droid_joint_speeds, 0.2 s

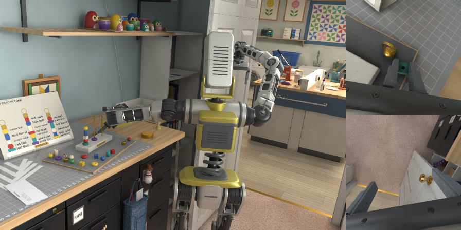R joints 144 20 -127 64 -41 102 -148, 471 -172 394, 0 0 -100, 0 100 0, 110. L joints 37 71 -43 80 33 -86 -85, 421 638 30, 3 67 -74, 100 -5 0, 19. Torso joints 423. Base. Camera -1425 215 719, 96 -1 -29, 1 -100 7

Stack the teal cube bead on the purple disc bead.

[0.00, 0.01, 0.00, 0.01, 0.00, 0.00, 0.00, 0.00, 0.16, 0.28, 0.14, 0.34, 0.20, -0.24, -0.26, 1.00, 0.000, 0.000, 0.000, 0.00]
